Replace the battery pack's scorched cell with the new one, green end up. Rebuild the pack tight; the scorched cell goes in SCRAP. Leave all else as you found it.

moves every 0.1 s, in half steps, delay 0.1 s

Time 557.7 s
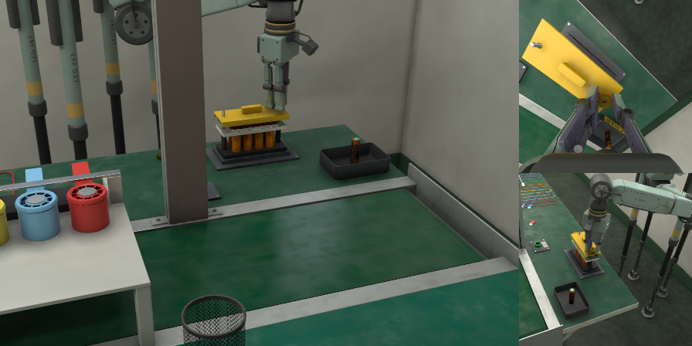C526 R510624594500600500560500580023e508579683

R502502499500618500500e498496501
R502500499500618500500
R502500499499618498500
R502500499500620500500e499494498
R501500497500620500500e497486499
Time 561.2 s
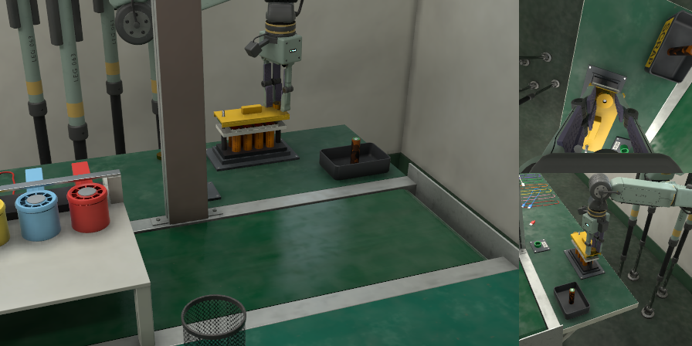C526 R510624594500600500577500436031e505570683

R500500500500384500500e501502502
R498500501500382500500e502504503
R498500501500384500500
R498500501500384500500e501504502
R498500501500382500500
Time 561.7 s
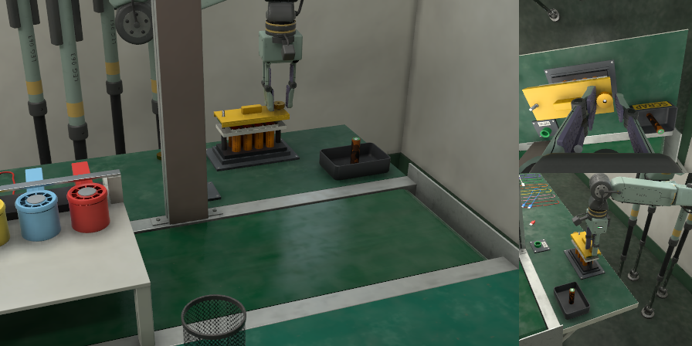C526 R510624594500600500592500540031e505570684

R500502500498382501500e499500503
R500500500500382500500e501502502
R500500500500380500500e500498500
R499500498500384500500e502504499
R497500499500384500500
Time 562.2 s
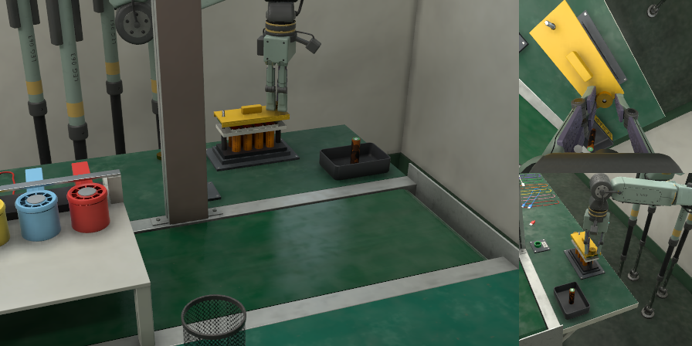C526 R510624594500600500515500599031e505569684

R497500499500382500500e502504499
R500498500500382500500
R501500497500380500500e493484497
R499500498500390500486
R500500500500432500500
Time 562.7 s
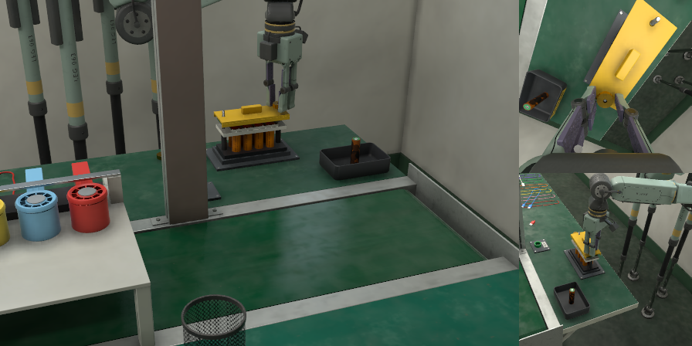C526 R510624593500600500412500548031e504566684

hold
R500500500500496500500
hold
hold
R500500500500502500491
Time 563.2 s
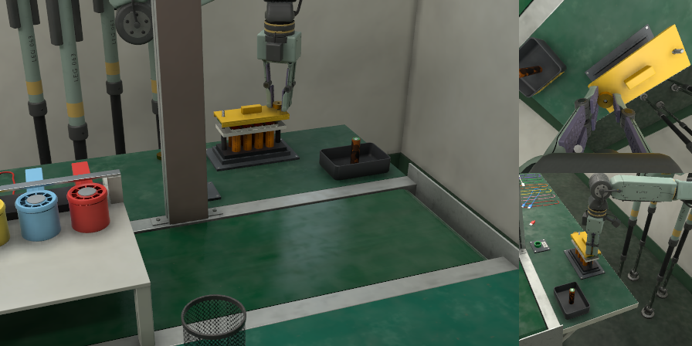C526 R510624594501600500405500530024e503565684

hold
hold
hold
hold
hold
R500500500500548500500
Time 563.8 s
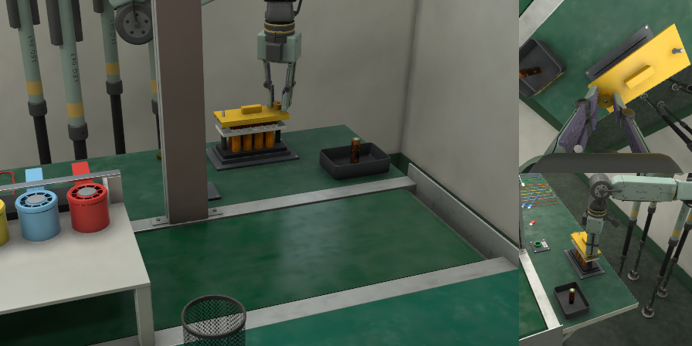C526 R510624594501600500405500530023e503565684

R500500500500598500500
R500500500500616500500
R501500502500618500500
R501500502500616500500
R501500502500620500500e512538497
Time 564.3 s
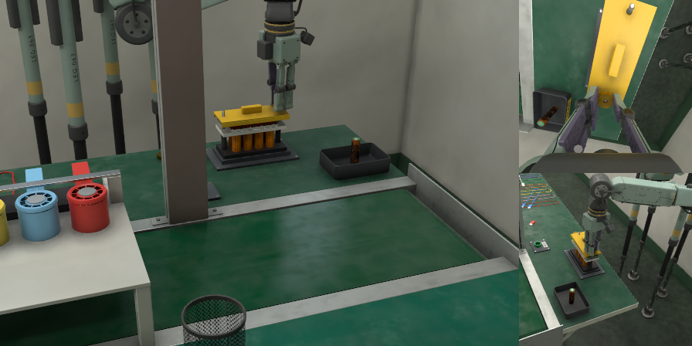C526 R510624594500600500466500594023e506573684

R501500502500618500500
R503500501500616500500
R503500501500616500500
R503500501500616500500e502506499
R503500501500616500500e498494501
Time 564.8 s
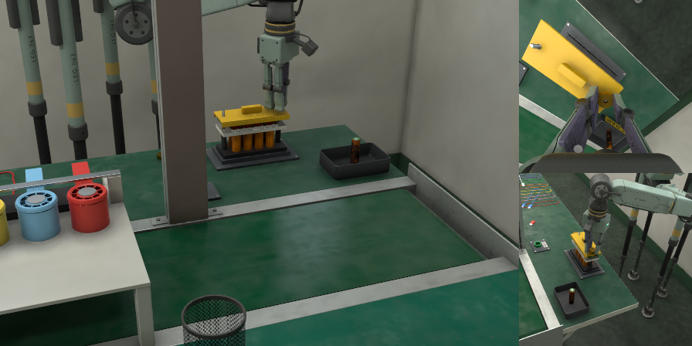C526 R510624594500600500569500572023e508579683

R503500501500620500500
R504500499499620498500e502506499
R503500498499620498500e498492501
R503500498499616498500
R503500498499616498500e501502497
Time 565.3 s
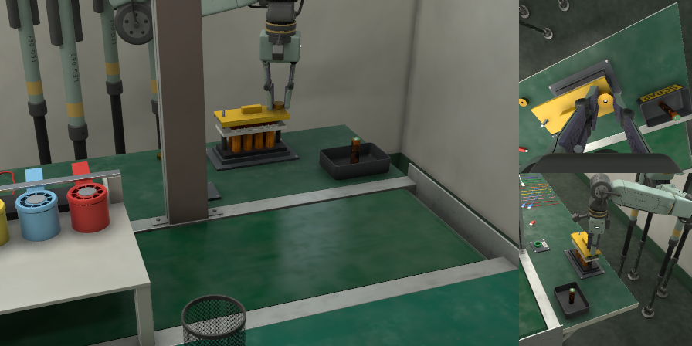C526 R510624594500600500595500469023e509580682

R503500498499616498500e497490499
R502500496499618498500
R501500497499620498500e502508499
R501500497499618498500e498492501
R501500497499618498500
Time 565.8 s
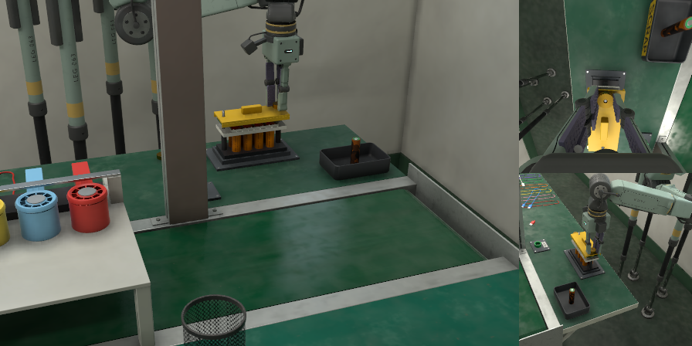C526 R510624594500600500526501403023e509580682

R499500498498618501500e502506499
R499500498498618501500e498492504
R499500498500618500500
R497500499500620500500
R497500499498612501510
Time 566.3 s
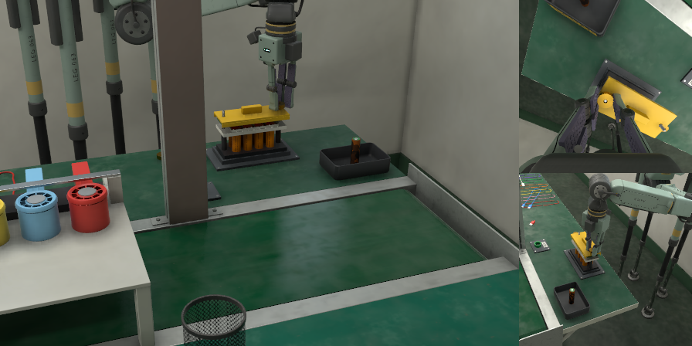C526 R510624593500600501425500433023e508580682

R498500501500570500508
R500500500500524500500
R500500500500504500500
R500500500500492500500
R500500500500450500500e496484505
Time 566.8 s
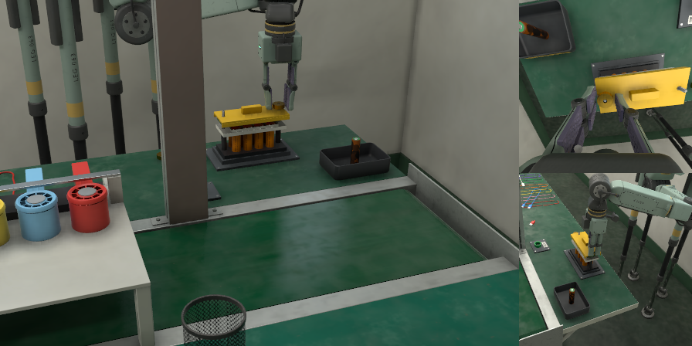C526 R510624593500600500402500480031e509583681

R500500500500406500500
R502500499500384500500
R502500499500382500500
R503500501500382500500
R501500502500384500500
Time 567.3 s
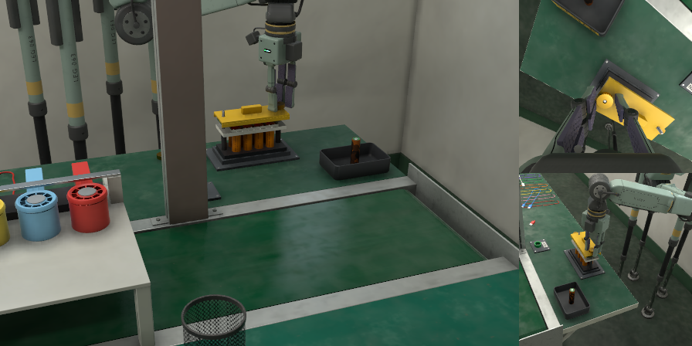C526 R510624593500600500456500410031e507576682

R501500502500382500500
R500500500499380498500
R501500502500382500500
R501500502498384501500e498492504
R500500500498384501500
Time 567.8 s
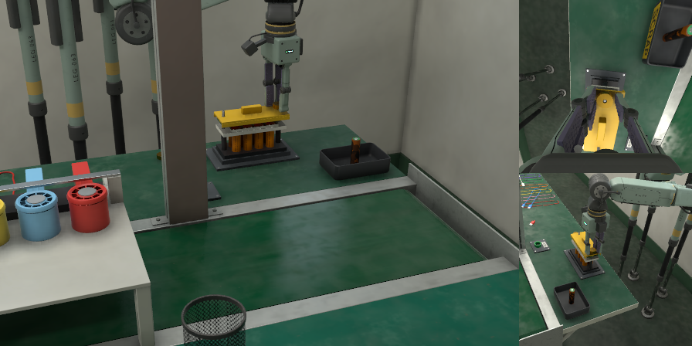C526 R510624594500600500562500421031e505570683

R500500500500384500500e503506501
R499498503500382500500
R498500501500380500500e498496501
R498500501500382500500e502506499
R500500500500384500500
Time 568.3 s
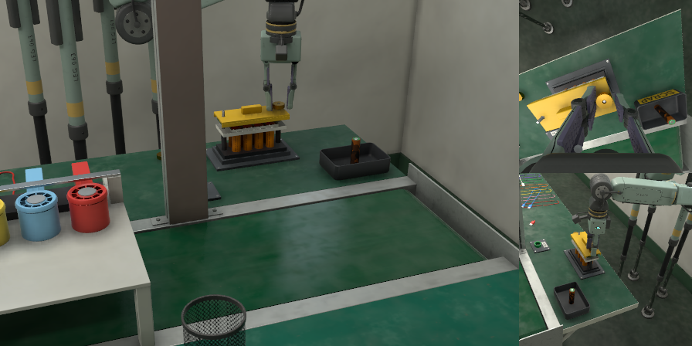C526 R510624594500600500598500520031e505570684

R500500500500382500500e500502500
R498498501500380500500
R498500501500382500500e502504499
R500500500500380500500e503506501
R499502498500384500500e502504499
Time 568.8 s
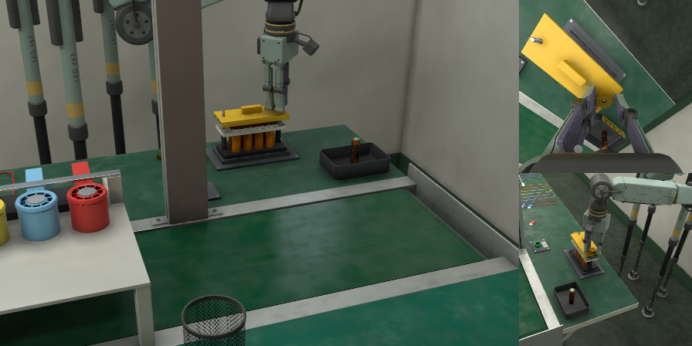C526 R510624594500600500535500594031e505569684

R499500498500384500500e502504499
R499500498500382500500
R499500498500380500500e500498500
R499498498500382500500e500500500
R500500500498390501485
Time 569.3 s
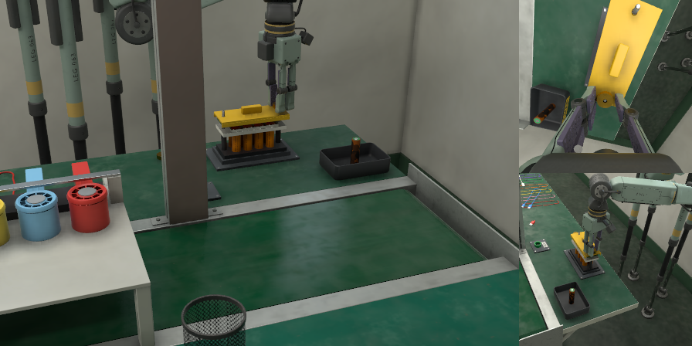C526 R510624594501600500432500574031e505569684

R500500500498432501500
R500500500500474500500
hold
hold
hold
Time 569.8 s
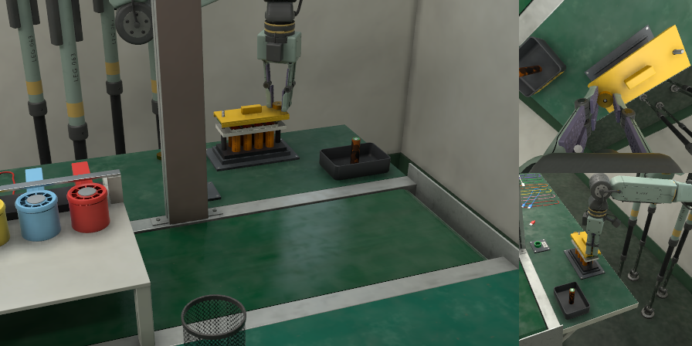C526 R510624594500600500404500529024e504567684

R500500500500502500491
hold
R500500500500500500500
hold
hold
R500500500500550500500
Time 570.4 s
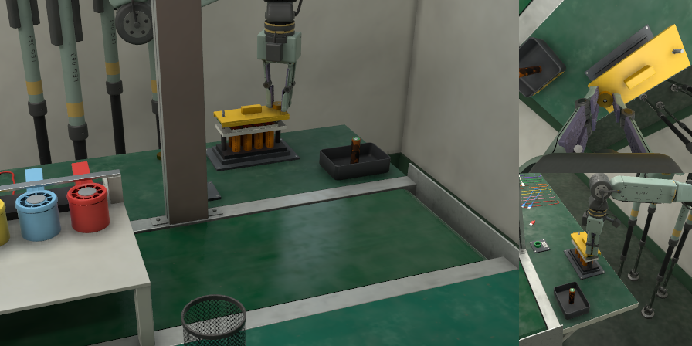C526 R510624594500600500404500529023e504567684

R500500500500600500500
R500500500500616500500
R501500502500618500500e513538498
R501500502500618500500
R501500502500618500500
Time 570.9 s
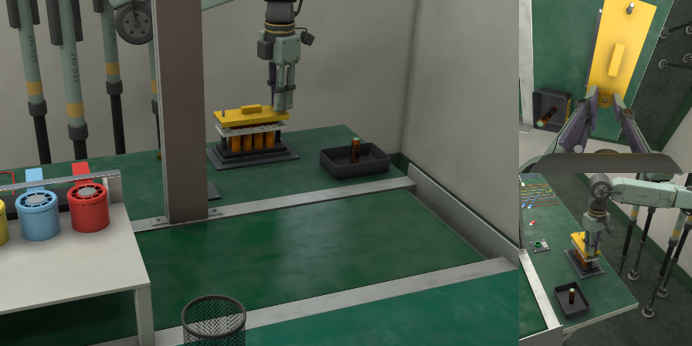C526 R510624594500600500455500590023e507573683

R500500500500618500500
R500500500500620500500
R501500502500620500500e502506499
R503500501500618500500e499498503
R503500501500616500500
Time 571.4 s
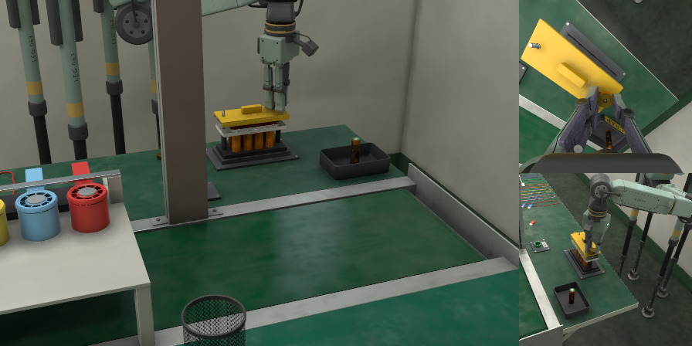C526 R510624594500600500561500579023e508579683

R502500499500620500500e500502500
R502500499500618500500e498494501
R502500499500616500500
R502500499500616500500e500500500
R502500499500620500500e497490499
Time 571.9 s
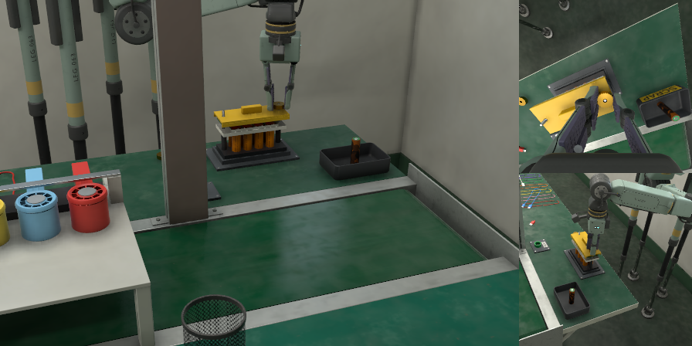C526 R510624594500600500598500481023e509580682

R502500499499618498500
R502500499499620498500e502508499
R502500499500618500500e498492501
R502500499500618500500
R502500499499620498500e502506499
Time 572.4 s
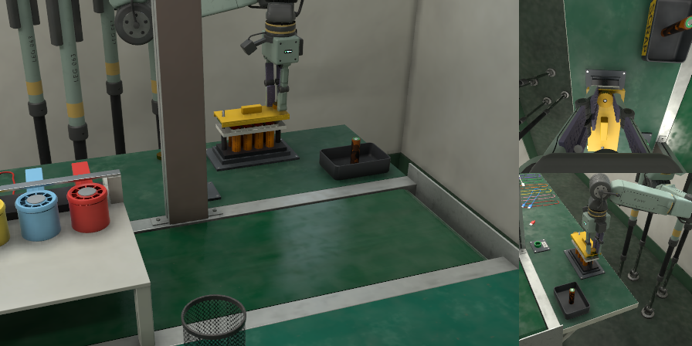C526 R510624593500600500515500401023e509580682

R501500497499620498500e497490499
R501500497500616500500
R502500499500618500500
R500500500500620500500
R500500500497610499510
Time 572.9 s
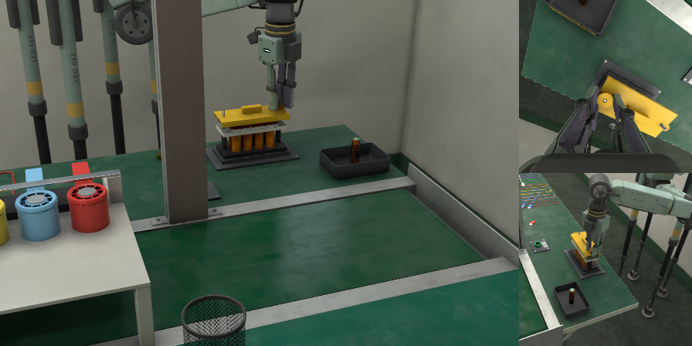C526 R510624593500600501417500444023e509582681

R500500500498566501508
R500500500500524500500
hold
R499500498500492500500
R500500500500450500500
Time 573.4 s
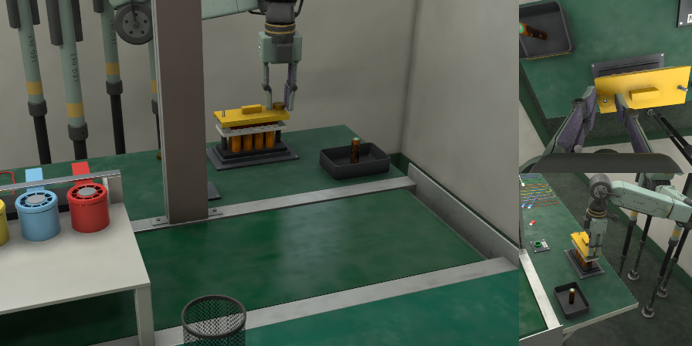C526 R510624593500600500402500482031e509584681

R500500500500406500500
R502500499500384500500
R502500499500380500500
R502500499500380500500e492468505
R501500502500380500500
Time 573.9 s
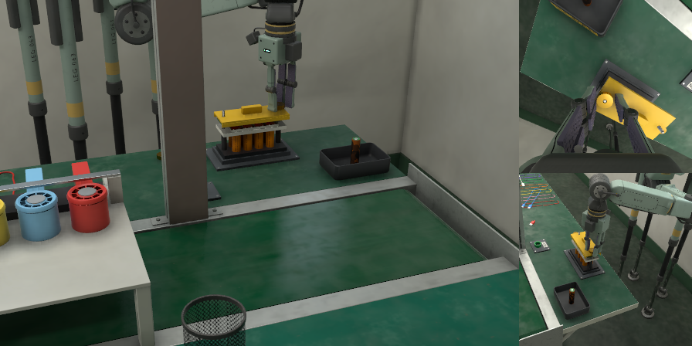C526 R510624593500600500455500411031e508577682

R501500502498384501500
R501500502498382501500
R500500500500382500500
R500498500500382500500
R501500502500382500500e497492502
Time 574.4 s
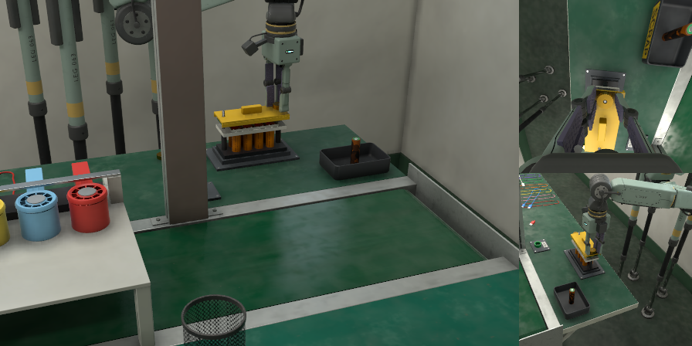C526 R510624593500600500560500420031e505569683

R501500502500382500500
R500500500498384501500e501504502
R498498501500380500500e501502502
R498500501500380500500e498494501
R498500501500384500500e501502502
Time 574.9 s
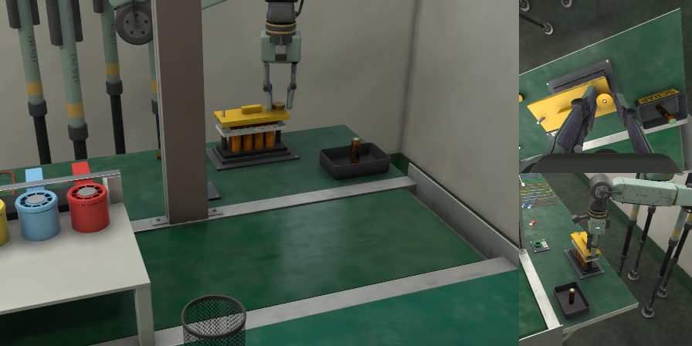C526 R510624594500600500600500509031e505570684

R498500501500384500500
R500500500500382500500e503508501
R500500500500382500500
R499502498500380500500e501504502
R497500499500382500500e502504499
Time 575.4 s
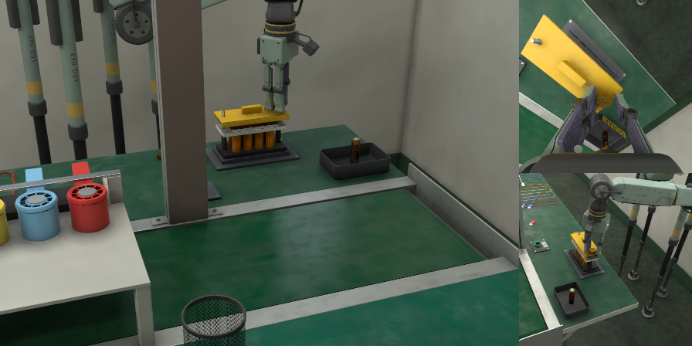C526 R510624594500600500527500596031e505569684

R497500499500380500500e500500500
R500500500500382500500e500500500
R500500500500382500500
R499500498500382500500e491478501
R499498498500388500486
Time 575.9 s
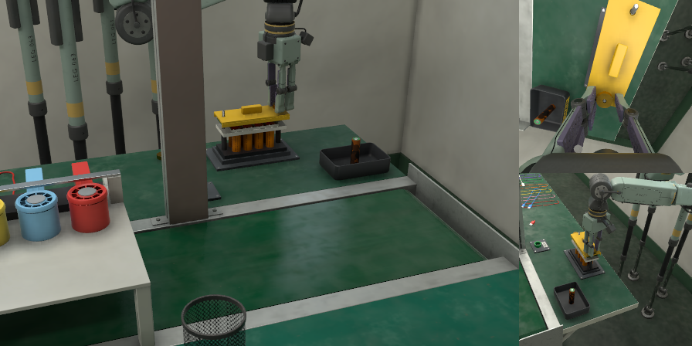C526 R510624594500600500425500566031e504567684

R501500497498432501500
R502500499500476500500
hold
hold
hold
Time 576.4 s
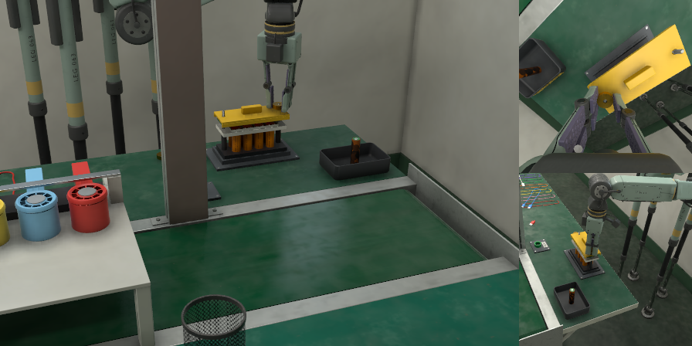C526 R510624593500600500405500530024e503564683

hold
R500500500500500500492
hold
hold
hold
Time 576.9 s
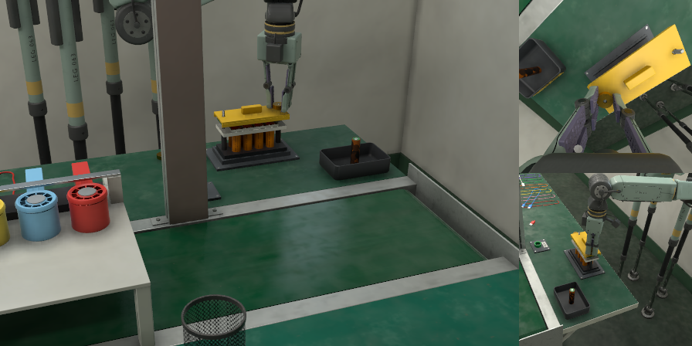C526 R510624593500600500405500530023e503565683

hold
R501500502500550500500
R499500503500600500500
R501500502500614500500
R501500502500618500500
R501500502500616500500
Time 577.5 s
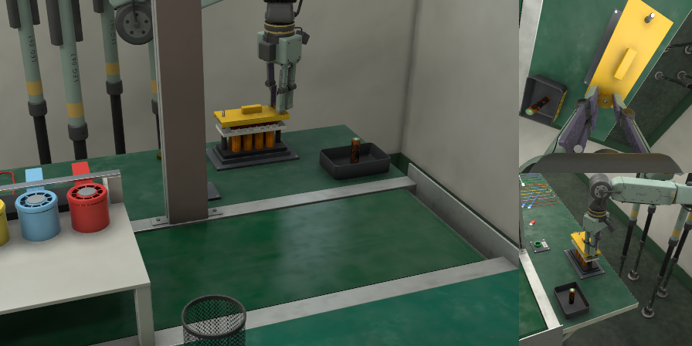C526 R510624594500600500446500584023e506571684

R501500502500618500500e513540498
R503500501500618500500
R503500501500620500500
R503500501500616500500
R503500501500618500500e503514498
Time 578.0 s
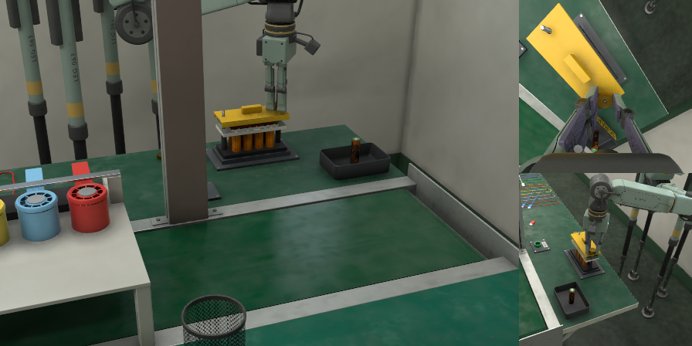C526 R510624594500600500542500591023e508578683

R502500499500620500500e498496501
R502500499500618500500
R502500499500618500500e502506499
R502500499500618500500e498492501
R502500499500618500500
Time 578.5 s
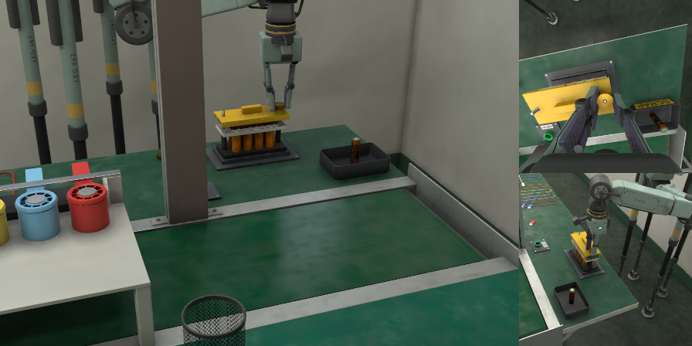C526 R510624594500600500600500502023e509580682

R502500499500618500500
R501500497500618500500e498492501
R501500497500618500500
R500500500500618500500
R499500498500616500500e498494504
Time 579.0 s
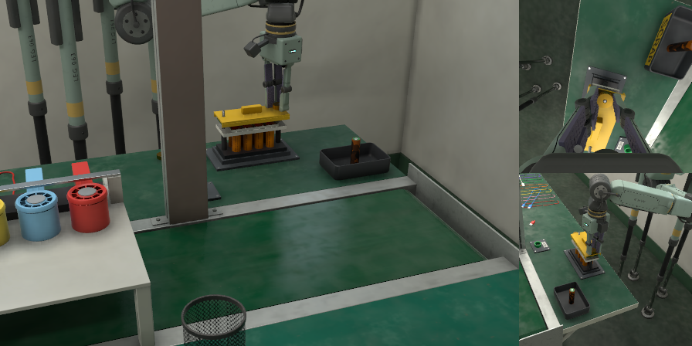C526 R510624593500600500546500411023e509580682

R499500498500616500500e496482501
R499500498500620500500
R500500500500618500500e500498500
R500500500500618500500e498494501
R498500501500618500500
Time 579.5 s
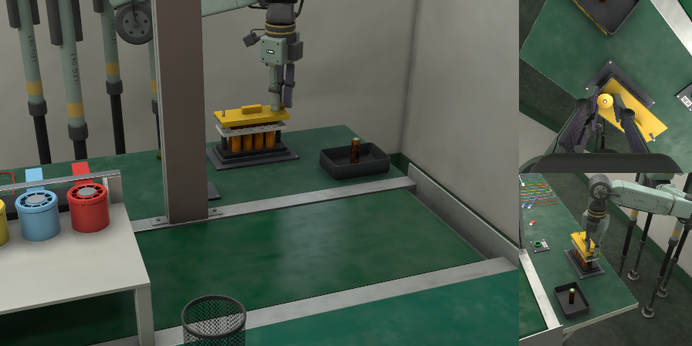C526 R510624593500600500433500426023e508579682

R498500501500610500510
R500500500500570500508
R500500500500524500500
hold
R500500500500492500500
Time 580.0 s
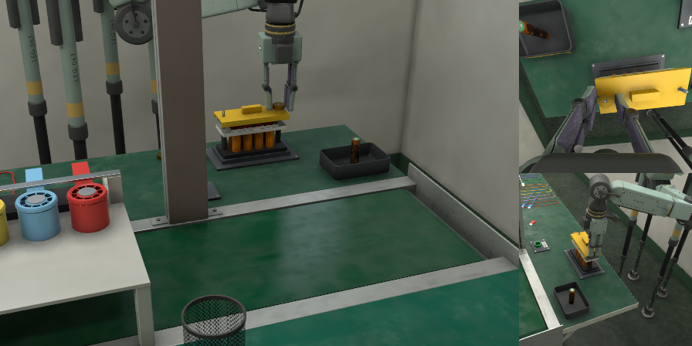C526 R510624593500600500402500481032e509582682

R500500500500452500500
R500500500500410500500
R500500500500392500500
R502500499500390500500
R502500499500388500500
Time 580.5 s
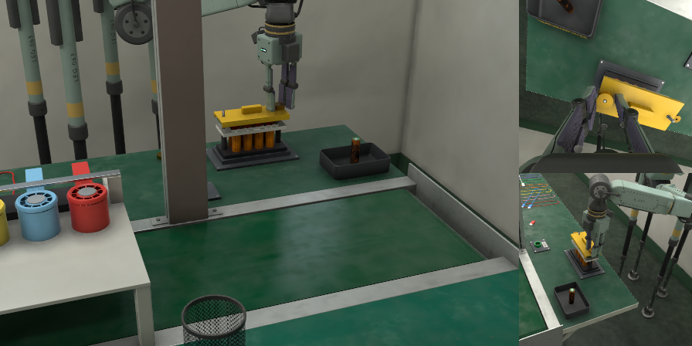C526 R510625593500600500427500432031e508579682

R502498499500388500500e490468507
R501498502500386500500
R501500502498388501500
R501500502498388501500
R501500502500388500500e497492502
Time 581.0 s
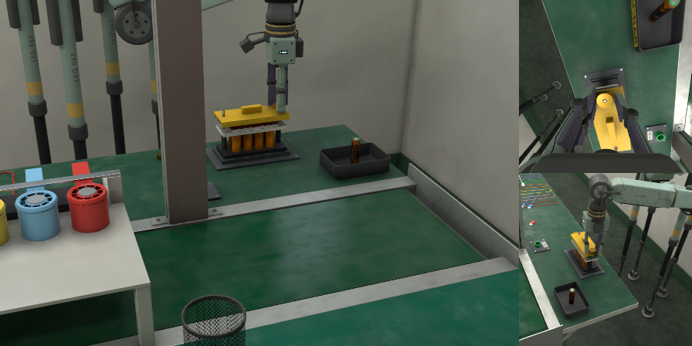C526 R510624593500600500524500403031e506571683

R500500500500388500500
R500500500500388500500e503506501
R501498502500388500500e503506501
R498500501500388500500
R498502501500388500500e501502502
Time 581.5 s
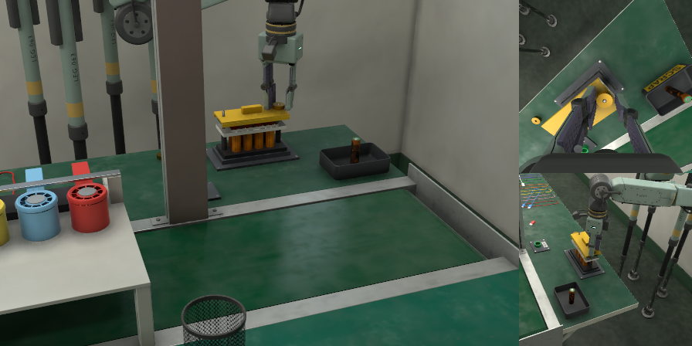C526 R510624594500600500599500484031e505569684

R498500501500388500500
R500502500500388500500e500500500
R498498501500388500500e502506499
R498500501500388500500e500500500
R500500500500394500485e503508501
